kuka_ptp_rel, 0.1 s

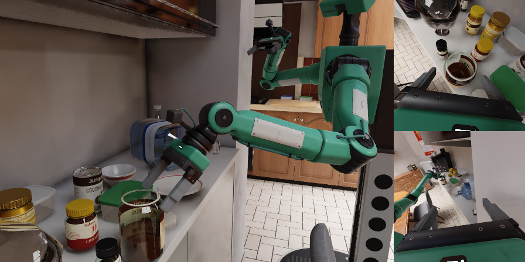R joints 77 33 -39 137 -103 71 37, 413 -1 1370, 37 85 -38, 91 -42 -5, 110. L joints 4 61 29 72 -140 64 15, 500 911 1050, 49 50 -72, 71 -70 0, 110. Torso joints 723. Camera 234 1436 1316, 31 -92 -22, -95 -32 0

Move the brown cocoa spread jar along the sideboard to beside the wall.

R: PTP_REL {A1 -0.15, A2 0.06, A3 -0.02, A4 0.10, A5 -0.09, A6 -0.06, A7 -0.03}
L: PTP_REL {A1 3.17, A2 -0.65, A3 -2.29, A4 -3.09, A5 -0.64, A6 -1.55, A7 -1.38}
SET_torso({t1 1.0})
